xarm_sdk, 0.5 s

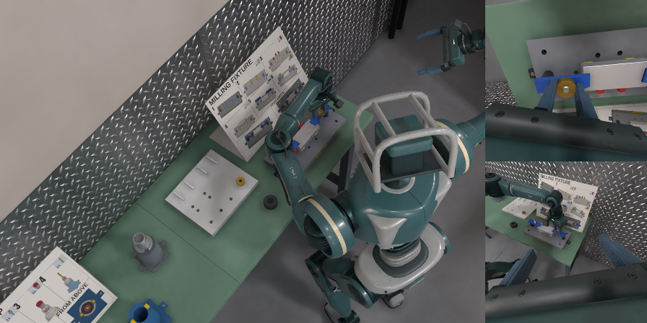R 317 -352 401, 61 60 -52, 77 -60 21, 110. L 498 -102 90, 0 0 -100, 0 100 0, 30. Base. Camera -376 571 1721, 46 -18 -87, -53 -84 -11
right.set_servo_cartesian([316.6, -352.2, 401.2, 158.2, -56.2, 70.2])
right.set_gripper_position(850)
left.set_servo_cartesian([498.1, -101.8, 90.2, -180.0, 0.3, 179.8])
left.set_gripper_position(234)
base.move(0.0, 0.0, 0.0)

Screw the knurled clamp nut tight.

right.set_servo_cartesian([316.7, -352.0, 401.0, 158.2, -56.2, 70.2])
left.set_servo_cartesian([497.8, -101.6, 90.1, -179.9, 0.3, 159.9])
left.set_gripper_position(158)
base.move(-0.2, 0.1, 0.0)
